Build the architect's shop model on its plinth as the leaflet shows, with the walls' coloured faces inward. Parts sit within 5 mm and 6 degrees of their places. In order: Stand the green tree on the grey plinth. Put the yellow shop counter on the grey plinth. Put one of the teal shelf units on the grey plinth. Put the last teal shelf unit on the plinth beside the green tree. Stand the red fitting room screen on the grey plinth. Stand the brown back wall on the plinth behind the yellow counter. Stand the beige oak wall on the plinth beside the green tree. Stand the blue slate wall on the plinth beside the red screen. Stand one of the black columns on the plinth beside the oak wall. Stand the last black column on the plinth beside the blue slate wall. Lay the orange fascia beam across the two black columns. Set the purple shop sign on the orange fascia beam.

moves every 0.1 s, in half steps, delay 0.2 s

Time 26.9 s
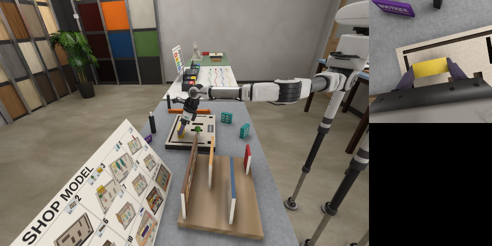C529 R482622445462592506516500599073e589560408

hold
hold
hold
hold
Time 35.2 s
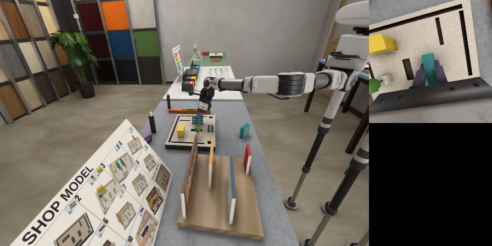C529 R506623472466594505515500599021e590554407

hold
hold
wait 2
R500474500
R504448498500500500516
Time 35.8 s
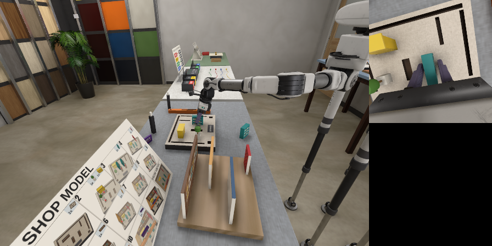C529 R506624472466594505515500599035e590554407

R523426492501492498500
R547424481501482496500
R575442472502472497500
R594468466502464497500
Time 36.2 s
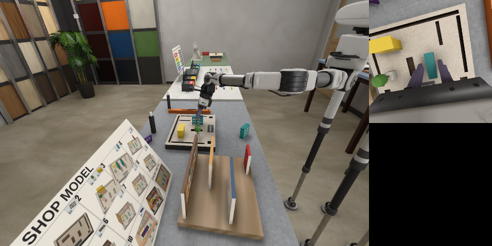C529 R507615472466594505513500599042e591549405

R599490462505460496500e547474440
R595498464507458497500
R593502464507458497500
R592502466507458497500
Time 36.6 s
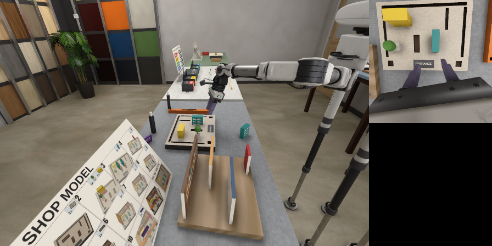C529 R524607466468595499491497600051e600540395

R589500467505458496500
R589502467501460496500
R590506465496460495500
R593512464493460495500e525508474
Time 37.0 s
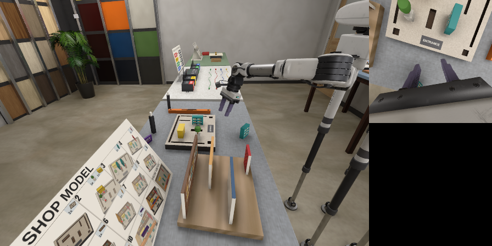C529 R543607459470595495463493592051e609536386

R591524463493460495500e520522475
R587538465492462497500e515522479
R561548474494470498500e505510493
R535546488496480499500e493516500
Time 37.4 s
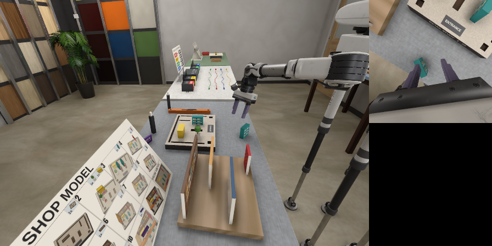C529 R561609452475596485438496579051e615536380

R512530496e492512502
hold
R500502500
hold
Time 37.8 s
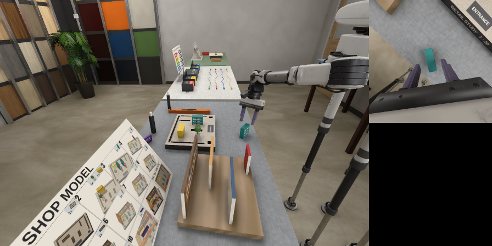C529 R570618448478595478427499568051e615538379

hold
R495514497
R492530494
R490542493
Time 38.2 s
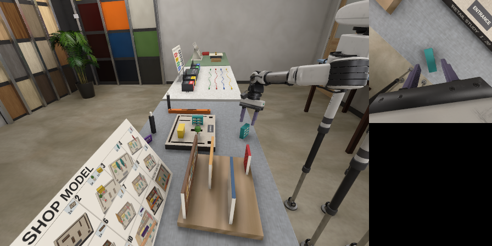C529 R570618448478595478427499568051e615538379

R491542492500498500465
R493534493
R495526494
hold
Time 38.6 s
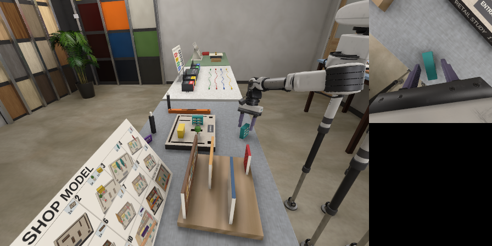C529 R568626446479595478426500568051e614542379

hold
R500500500
hold
hold
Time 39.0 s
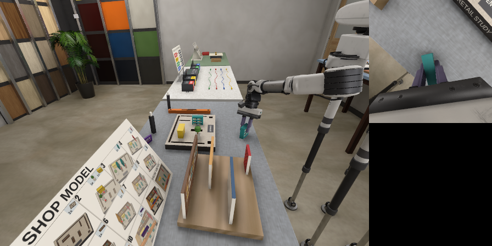C529 R568629446479595478426499568021e613544379

R500478500500502500493
R496454499500506500504
R479430502500516500500
R457420506500528500500
R432430511500534500500
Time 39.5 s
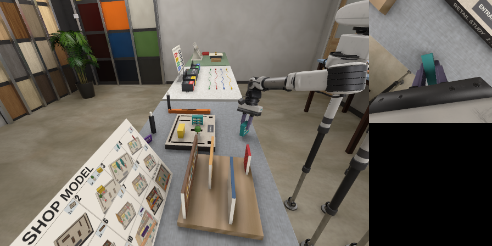C529 R567623446478595478428499570021e615542379

R414452511500538500500
R406476513500540500500
R406490513500540500500
R409498515499540502500
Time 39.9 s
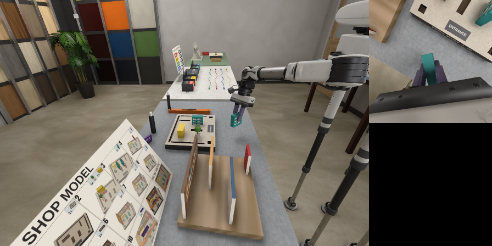C529 R553610448474595484447500585021e615537380

R410500513501540503500
R410500513501540503500
R409500512502540501500
R405502514500540500500
